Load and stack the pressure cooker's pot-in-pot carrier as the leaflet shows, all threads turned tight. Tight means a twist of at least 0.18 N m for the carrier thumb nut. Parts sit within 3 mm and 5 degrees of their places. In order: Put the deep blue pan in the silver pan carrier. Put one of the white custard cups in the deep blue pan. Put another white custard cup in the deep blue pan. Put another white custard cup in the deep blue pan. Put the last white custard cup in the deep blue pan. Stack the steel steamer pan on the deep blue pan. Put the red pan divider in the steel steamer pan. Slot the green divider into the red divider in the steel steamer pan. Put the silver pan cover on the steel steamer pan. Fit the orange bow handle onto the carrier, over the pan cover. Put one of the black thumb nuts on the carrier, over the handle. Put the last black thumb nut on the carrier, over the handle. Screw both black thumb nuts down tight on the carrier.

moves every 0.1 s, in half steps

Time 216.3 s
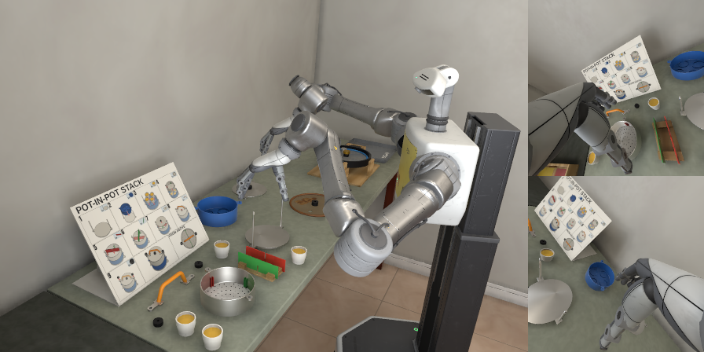C523 R522641627500600500401500513104t509490633i525612635m507613635r489613631e570604707 L507636530500600500599500486104t509510633i525388635m506387635r489387631e561631456

R502498502 L502498502
R502494502 L502494502
R502486502e498490500 L502484500e498488502
R504472499e498476500 L502472500e498474502
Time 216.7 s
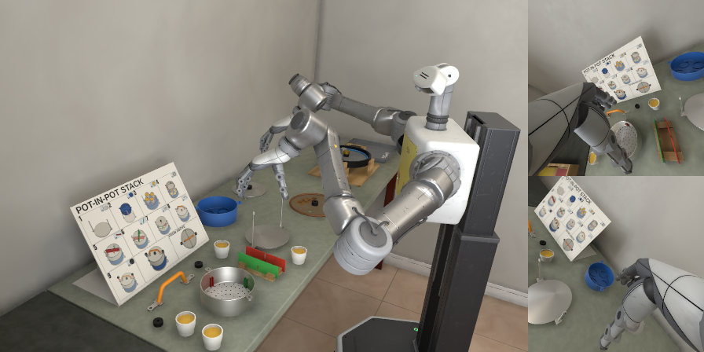C523 R522639628500600500401500514104t509490633i525612635m507613635r489613631e570603707 L506633530500600500599500487104t509510633i525388635m506387635r489387631e561630456

R504460499e500462498 L504460501e498464502
R504452501e500458498 L504452501e494458503
R502450502e500460498 L502448500e495458505
R502456502e498464498 L502456502e497462504
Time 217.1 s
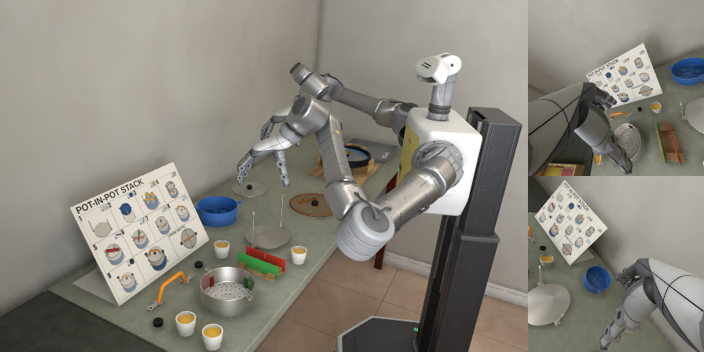C523 R522629627500600500401500514104t509490633i525612635m507613635r489613631e570594707 L507624530500600500599500486104t509510633i525388635m506387635r489387631e561621456

R502458500e498462500 L502460502e498462502
R502456500e500458500 L502456502e498458502
R502458502e500462500 L504456499e498462502
R502460502e500464500 L504458499e498462502
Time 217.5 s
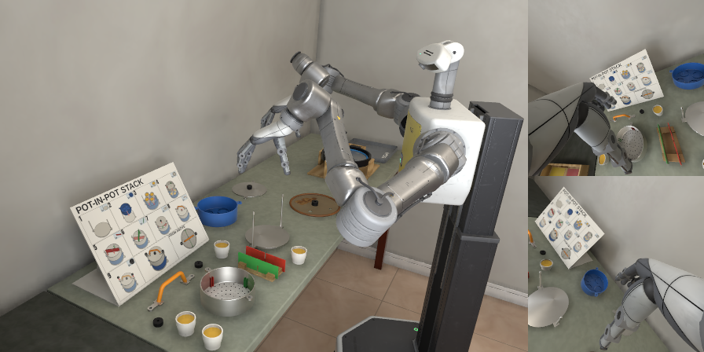C523 R522620627500600500401500513104t509490633i525612635m507613635r489613631e570585707 L507615530500600500599500486104t509510633i525388635m506387635r489387631e561612456

R502462502e498466500 L502462502e498466502
R502458502e498464500 L502458502e497462504
R502456502e498460500 L502456502e498460502
R504454499e500456500 L504452501e498456502
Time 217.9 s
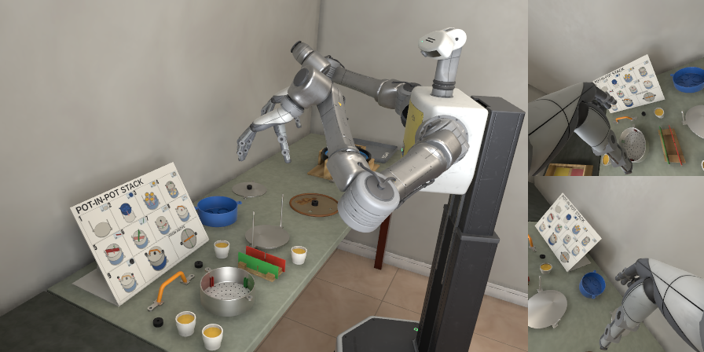C523 R522611628500600500401500513104t509490633i525612635m507613635r489613631e570576707 L507606530500600500599500486104t509510633i525388635m506387635r489387631e561603456

R504456499e500460500 L504454501e498458502
R502460502e498464500 L502458502e498462502
R502468502e498468500 L502468502e500468502
R502478502e498476500 L502480502e502478498
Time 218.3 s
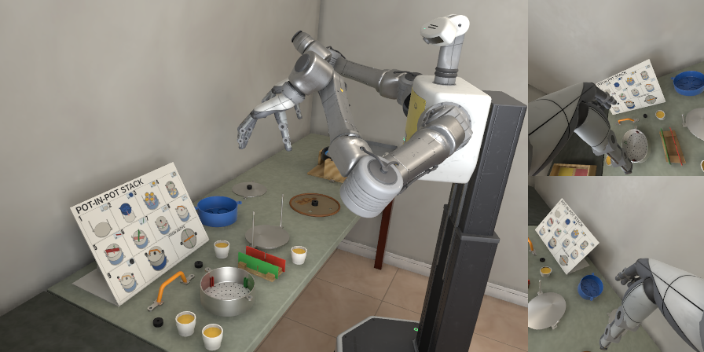C523 R522603627500600500401500513104t509490633i525612635m507613635r489613631e570568707 L507598530500600500599500486104t509510633i525388635m506387635r489387631e561594456

Le500494500
hold
hold
hold
hold
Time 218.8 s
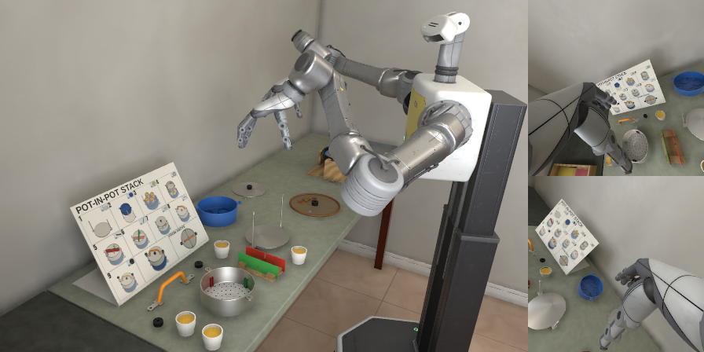C523 R522603628500600500401500513104t509490633i525612635m507613635r489613631e570566707 L507598530500600500599500486104t509510633i525388635m506387635r489387631e562593456

hold
Rr500496501
Rr499475498
Ri501500500r499439478
Rr500438450
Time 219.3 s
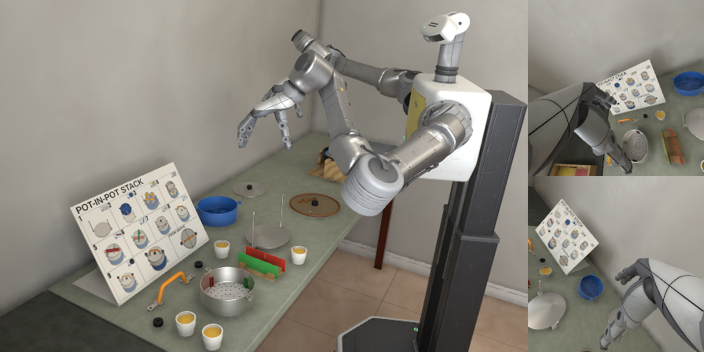C523 R522603628500600500401500513104t509490633i525612635m507613635r487565620e570566707 L507598530500600500599500486104t509510633i525388635m506387635r489387631e562593456

Rr502463445
hold
hold
Rr501500496
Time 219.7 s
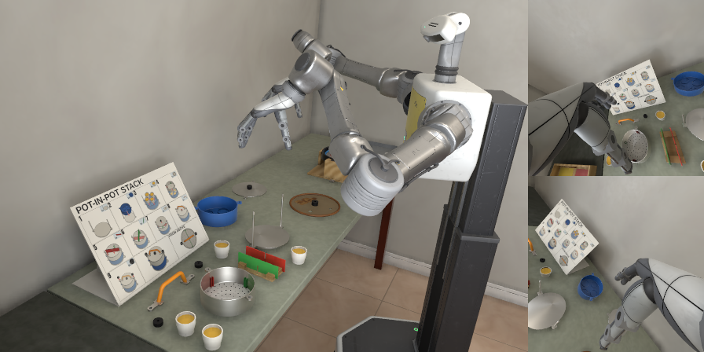C523 R522603628500600500401500513104t509490633i526612635m507613635r489543573e570566707 L507598530500600500599500486104t509510633i525388635m506387635r489387631e562593456

B501502500
Rr500500499 B505510500
B512523500
B520536500
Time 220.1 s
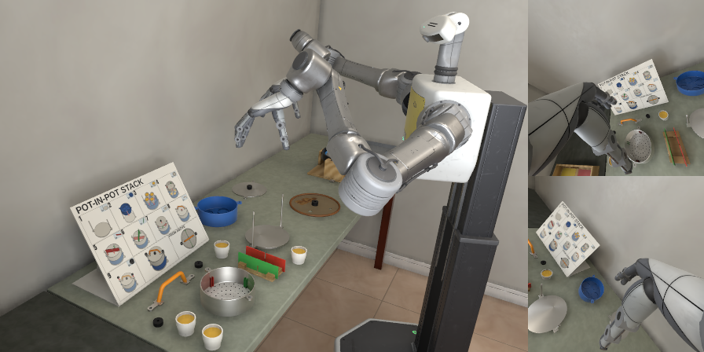C523 R519602623500600499401500514104t509490633i526612635m507613635r489543572e567566703 L504597526500600499599500486104t509510633i525388635m506387635r489387631e559593452

L494504485 B524545500
B525548500
R503498496 B524545500
B520536500
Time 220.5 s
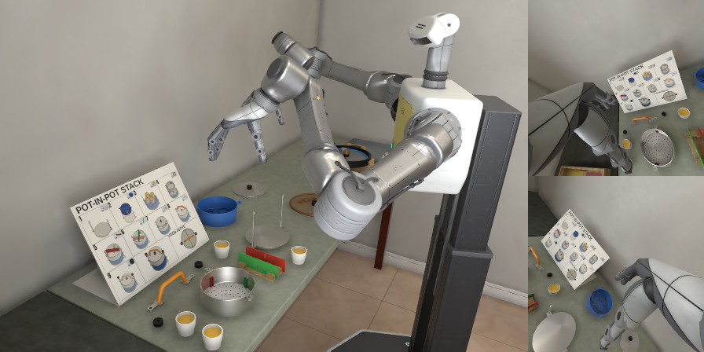C523 R504603602501600501401500513104t509490633i526612635m507613635r489543572e554566685 L488598504501600501599500486104t509510633i525388635m506387635r489387631e546593434

B513524500
B506510500
hold
hold
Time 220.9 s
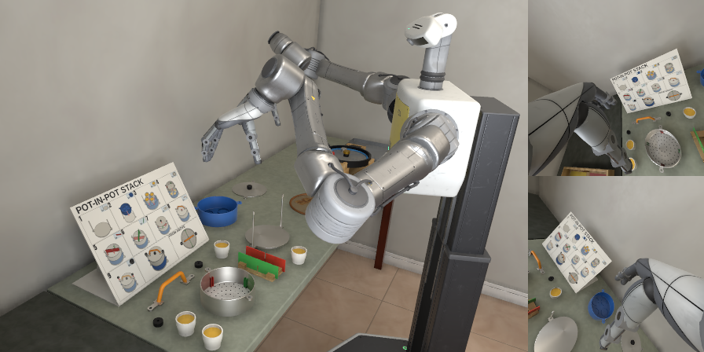C523 R502603600500600500401500514104t509490633i526612635m507613635r489543572e550566680 L487597503500600500599500486104t509510633i525388635m506387635r489387631e541593428

hold
hold
hold
hold
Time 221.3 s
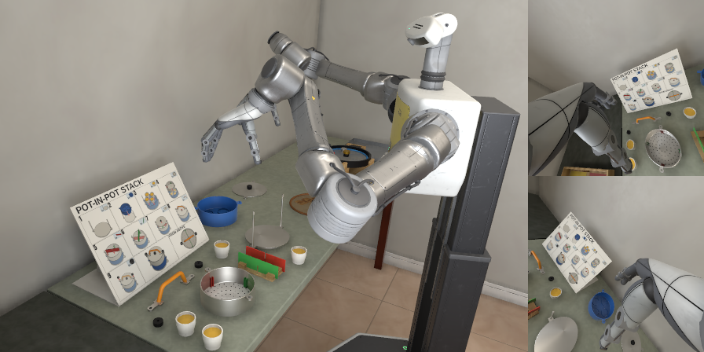C523 R501603599500600500401500513104t509490633i526612635m507613635r489543572e550566679 L486598502500600500599500487104t509510633i525388635m506387635r489387631e541593428

hold
hold
hold
R494516513498512500500t501504501i500498501m500498500
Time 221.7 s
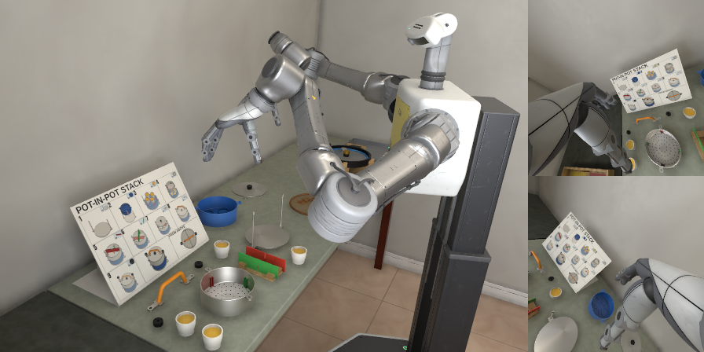C523 R502603600500600500401500514104t509490633i526612635m507613635r489543572e550566679 L487598502500600500599500486104t509510633i525388635m506387635r489387631e541593428

R483536524494524501500t501507501i500494501m500495500
R477554537492532501500t501509500i500491500m500492500
R474564546492538501500t502510500i500492499m500490500
R472566548490542499500t502510500m500489500
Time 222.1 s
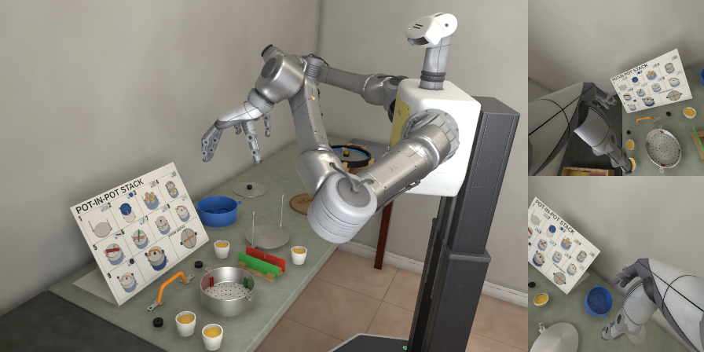C523 R496615608499600494408502539083t511502634i526601636m506603635r489543572e551572682 L486598502500600500599500486104t509510633i525388635m506387635r489387631e541593428

R472566546490544499500t502510500i500495499m500489500
R470566546490544499500t502510500i500493500m500489500
R470566546492544499500t502511500i500490500m500489500
R470568546492542497500t502510500i500490500m500489500
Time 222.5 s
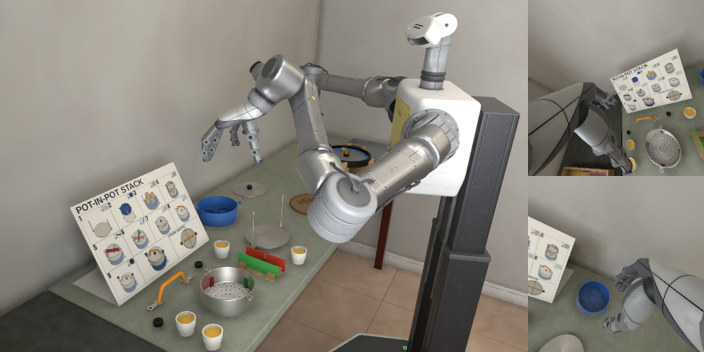C523 R489630618498599487426507567059t513515634i526592635m506588635r489543572e552581683 L486598502500600500599500486104t509510633i525388635m506387635r489387631e541593428

R470568544489542495500t502510500i500489500m500489500
R470566546489542495500t501509500i500489500m500490500
R470566546489542495500t501509500i500489500m500490500
R472566546489542495500t501507500i500489500m500495500
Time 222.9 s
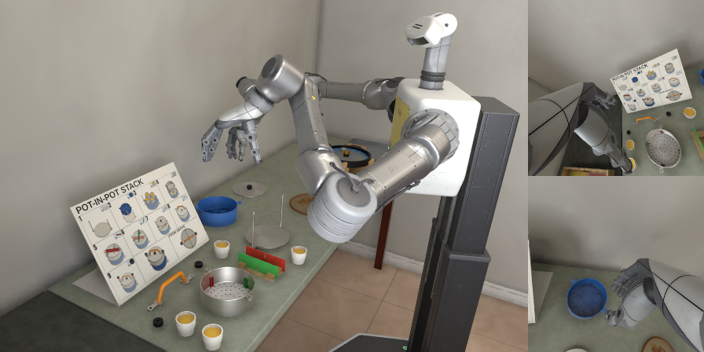C523 R482645627497598479451517585034t515526634i526578635m506575635r489543572e552590683 L486598502500600500599500486104t509510633i525388635m506387635r489387631e541593428

R472566546491542495500t500502500i500495500m500495500
R472566546491542493500t500502500i500496500e494548483
R472568544489542491500t500502499m500498499
R471570542489540491500t501510498i499495499m500495498r500500497
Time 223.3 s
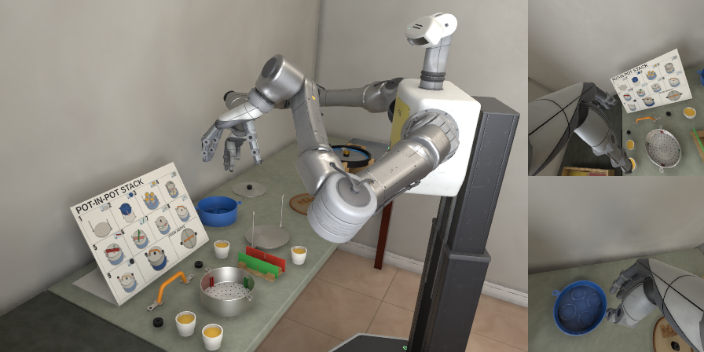C523 R475660637496596472481527594026t515530634i526572635m506571635r489543571e551599680 L486598502500600500599500486104t509510633i525388635m506387635r489387631e541593428

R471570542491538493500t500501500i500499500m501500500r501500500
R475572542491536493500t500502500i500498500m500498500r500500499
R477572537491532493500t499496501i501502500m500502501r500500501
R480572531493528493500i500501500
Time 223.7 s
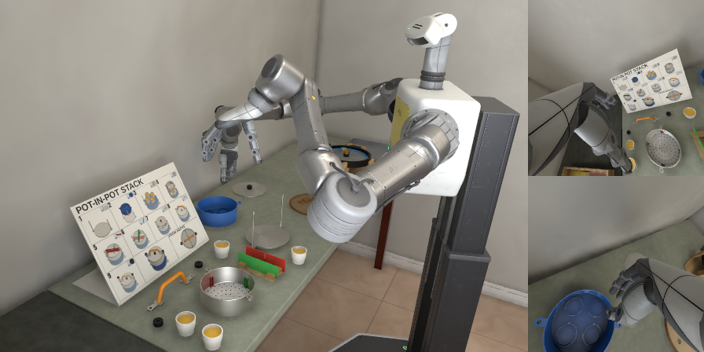C523 R469676645494594467508534594023t515531634i526571635m507570635r489543571e549607674 L486598502500600500599500486104t509510633i525388635m506387635r489387631e541593428

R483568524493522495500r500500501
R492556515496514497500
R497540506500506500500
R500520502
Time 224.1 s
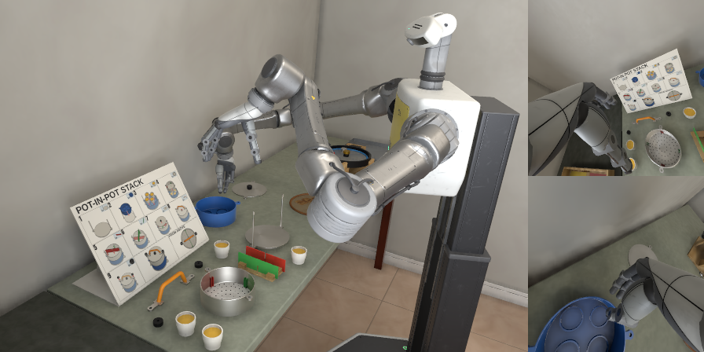C523 R467688648494593465517536592025t515530634i525572635m507571635r489543571e547613669 L486598502500600500599500486104t509510633i525388635m506387635r489387631e541593428

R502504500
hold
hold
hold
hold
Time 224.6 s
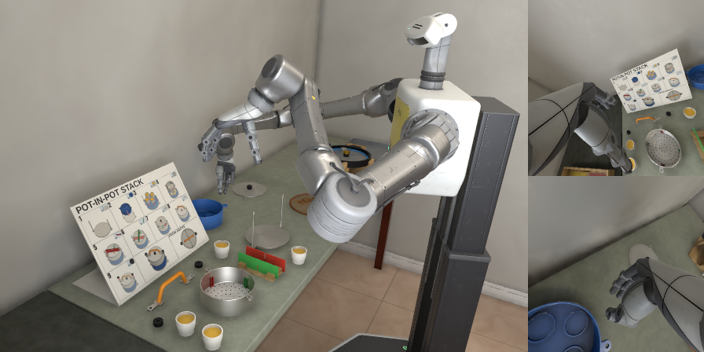C523 R467688648494593465517535592025t515530634i525572635m507571635r489543571e547613669 L486598502500600500599500486104t509510633i525388635m506387635r489387631e541593428

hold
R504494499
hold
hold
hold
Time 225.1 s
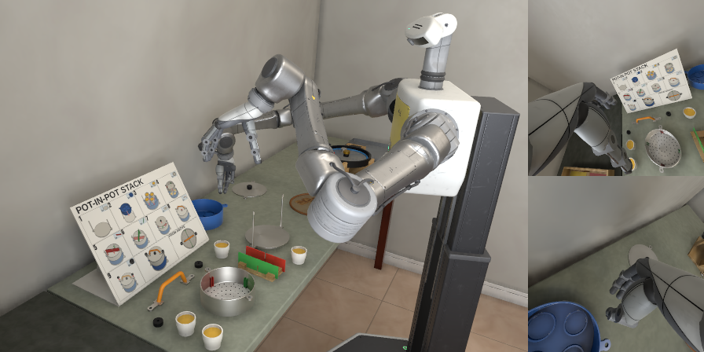C523 R467688648493593465517535592025t515530634i525572635m507571635r489543571e547613669 L486598502500600500599500486104t509510633i525388635m506387635r489387631e541593428

R503484508500482500500
R504470516502464500500
R505460522502454500500
R507460521500450500500e514482526
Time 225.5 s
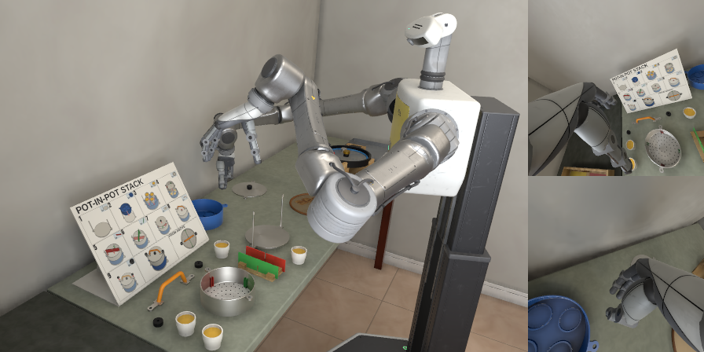C523 R468683650501594466496534594025t515530634i525572635m507571635r489543571e549609673 L486598502500600500599500486104t509510633i525388635m506387635r489387631e541593428

R507462519498450500500e516486526
R504466516498458498500
R503478510498476498500
R502492502498492500500
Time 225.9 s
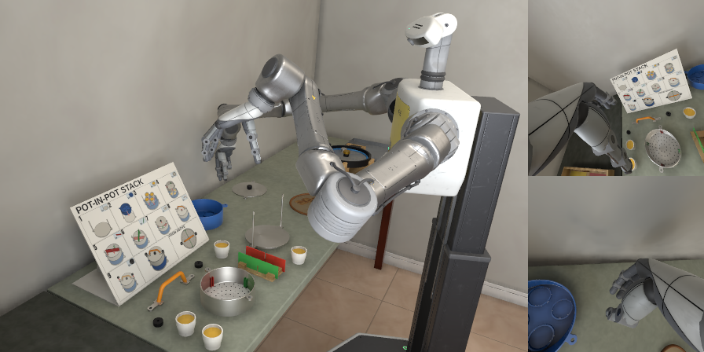C523 R469676654512593467469536588025t515530634i525572635m507571635r489543571e552606678 L486598502500600500599500486104t509510633i525388635m506387635r489387631e541593428

hold
hold
R502498502500500500500 B501501500
B507505500
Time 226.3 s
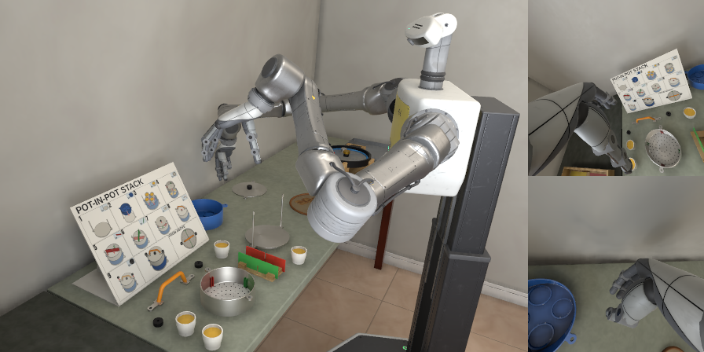C523 R468676654512593466469536588025t515530634i525572635m507571635r489543571e552606679 L486597502500600500599500486104t509510633i525388635m506387635r489387631e541593428

R502498500 B518513500
B530522500
R493502493 B537528499
B538529499
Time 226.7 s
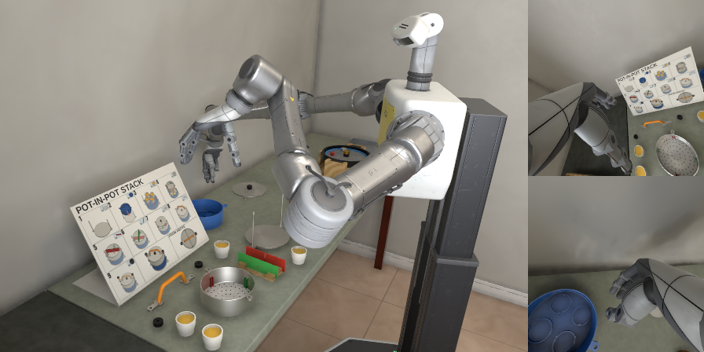C523 R454676646513593466469536588025t515530634i525572635m507571635r489543571e540606671 L471598494500600500599500486104t509510633i525388635m506387635r489387631e529593421

B534525500
B525518500
B512509500
hold
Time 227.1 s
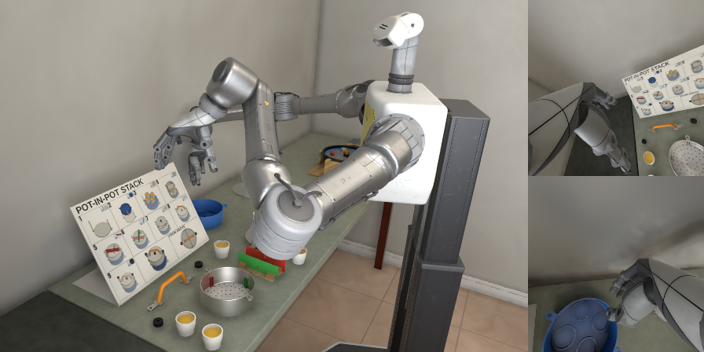C523 R444676640513593467469536588025t515530634i525572635m507571635r489543571e529606666 L461598488501600500599500486104t509510633i525388635m506387635r489387631e517593415

hold
hold
hold
hold
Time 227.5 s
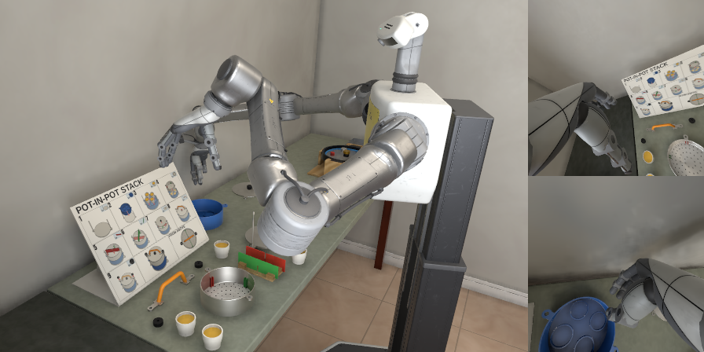C523 R445676641513593466469536588025t515530634i525572635m507571635r489543571e529606666 L462598489500600500599500486104t509510633i525388635m506387635r489387631e517593415

hold
hold
hold
hold
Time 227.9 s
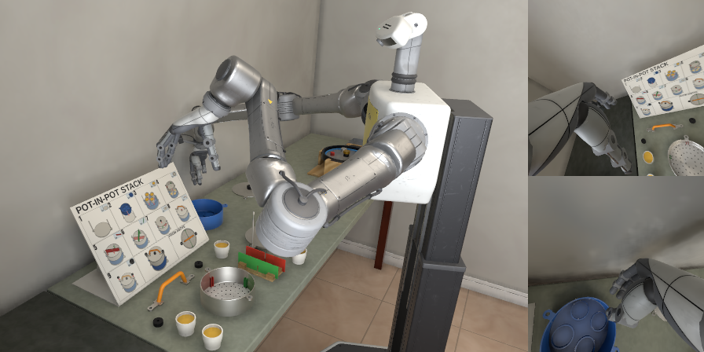C523 R445676641512593466469536588025t515530634i525572635m507571635r489543571e528606666 L463597489500600500599500486104t509510633i525388635m506387635r489387631e517593415

R502518500
R500540498
R502558498
R502564498500498502500
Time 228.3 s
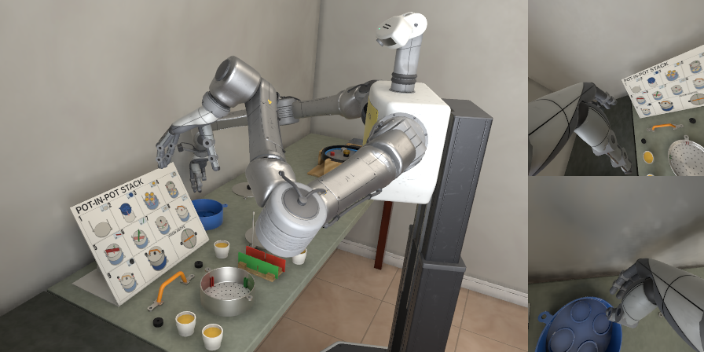C523 R445686640513593466469536588025t515530634i525572635m507571635r489543571e528610664 L462598489500600500599500486104t509510633i525388635m506387635r489387631e517593415

R504558499
R504546499
R502538500
R502536500
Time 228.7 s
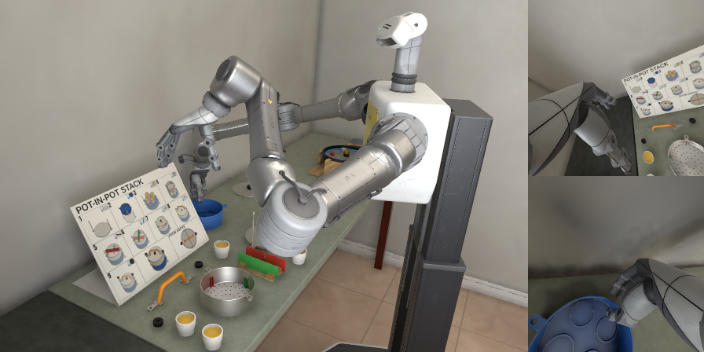C523 R445696640512593466468536588025t515530634i525572635m507571635r489543571e528615661 L462598489500600500599500486104t509510633i525388635m506387635r489387631e517593415

R502532500
R502524500
R502512500
hold
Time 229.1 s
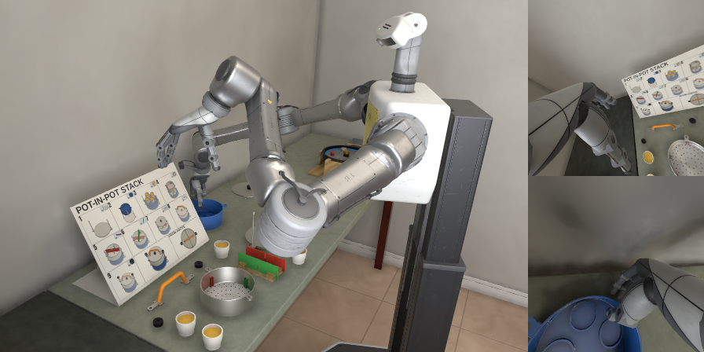C523 R445701640512593466468536588025t515530634i525572635m507571635r489543571e528617659 L462598489500600500599500486104t509510633i525388635m506387635r489387631e517593415

hold
Rt500501500i500499500m500499500
Rt501504500i500496500m500495500
hold
Rt501504500i500496500m500495500
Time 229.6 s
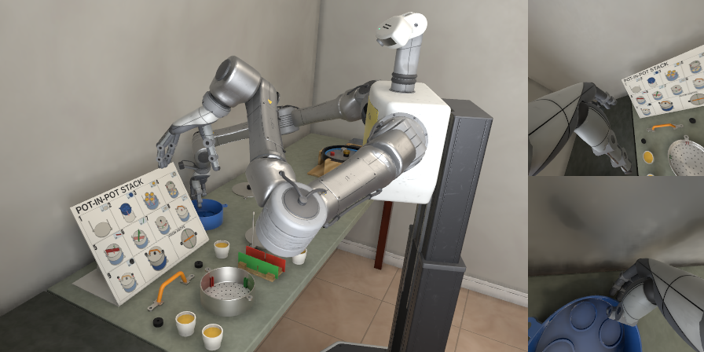C523 R445701640512593466468536588018t516533634i525568635m507567635r489543571e528617659 L462598489500600500599500486104t509510633i525388635m506387635r489387631e517593415

Rt500503500i500496500m500495500
Rt500503500i500496500m500495500
Rt500503500i500496500m500495500
Rt500503500i500496500m500495500
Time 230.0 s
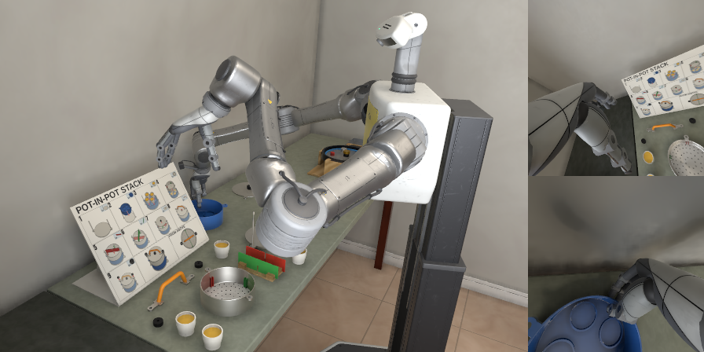C523 R445701640512593466468536588009t516537634i525563635m507561635r489543571e528617659 L462598489500600500599500486104t509510633i525388635m506387635r489387631e517593415

Rt500503500i500496500m500495500
Rt500503500i500495500m500495500
Rt500503500i500495500
Rt500499500i500495500m500499500
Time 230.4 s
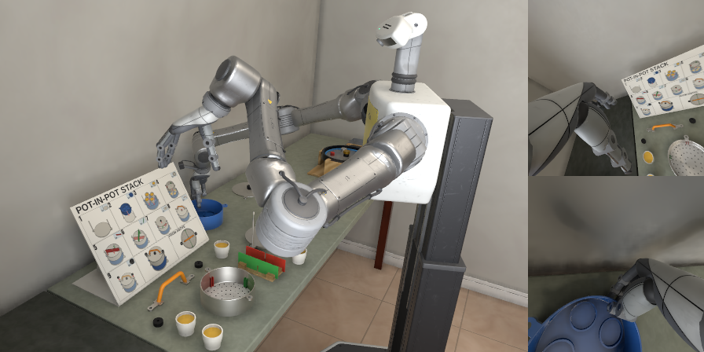C523 R445701640512593466468536588002t517539634i526558636m507557636r489543571e528617659 L462598489500600500599500486104t509510633i525388635m506387635r489387631e517593415

Rt500504499i500499499m500497498
Rt501512496i499496498m500494497r500500497
Rt502520493i498494497m499491495
Rt502520493i498493497m499490495r500500497
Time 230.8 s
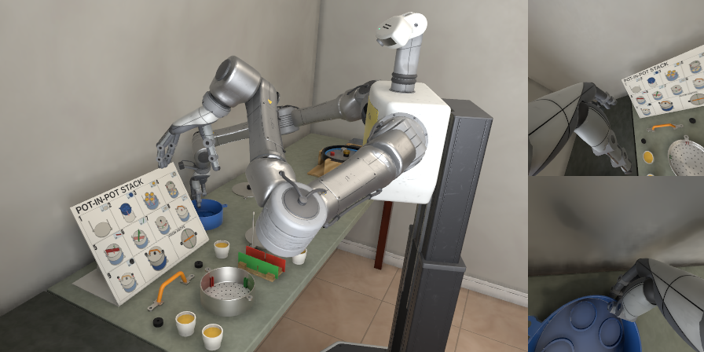C523 R445701640512593467468536588000t517541634i525556635m507556635r489543569e528617659 L462598489500600500599500486104t509510633i525388635m506387635r489387631e517593415

Rt502519493i498493497r500500497
Rt501518493i498492497m499489495r500500497
Rt501518493m499489494r500500497
Rt501518493r500501497
